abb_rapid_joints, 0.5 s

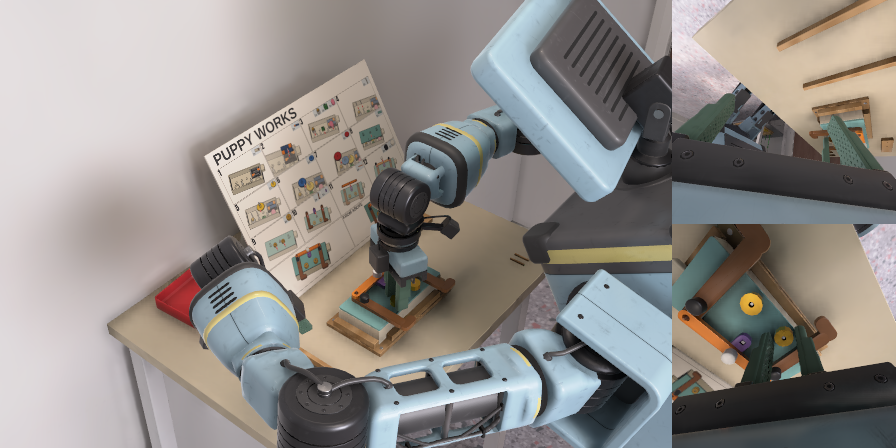R joints 120 -5 -91 82 90 -89 -157, 445 114 64, -1 0 -100, -90 44 0, 27. L joints 137 66 -109 97 -55 92 -103, 443 339 113, -34 -37 -86, 74 -67 -1, 110. Torso joints 351. Base. Camera -161 980 1068, 50 -59 -63, -77 -64 -1
T_ROB_R: MoveAbsJ [120.0,-5.5,-90.7,81.8,89.5,-89.4,-156.7], vmax, fine, tool0;
T_ROB_R: g_MoveTo 26.5;
T_ROB_L: MoveAbsJ [136.7,65.6,-108.9,96.9,-54.7,91.9,-102.8], vmax, fine, tool0;
T_ROB_L: g_MoveTo 110.0;
Set_torso [351.3];
Set_base [0.0,0.0,0.0];

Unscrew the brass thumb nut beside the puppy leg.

T_ROB_R: MoveAbsJ [120.2,-5.6,-90.2,81.8,89.5,-90.1,-98.9], vmax, fine, tool0;
Set_base [-0.1,-0.1,0.0];
